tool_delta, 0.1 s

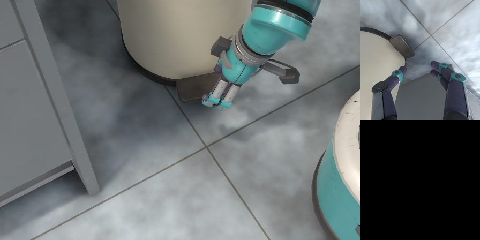R 39 795 521, -35 93 13, -21 5 -98, 44, tips 0 -32 122, 10 26 123, -10 26 123. Camera 948, -2 87 50, 100 2 0

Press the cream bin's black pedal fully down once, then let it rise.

R499494518500491516489t500512498i500494499m500494499
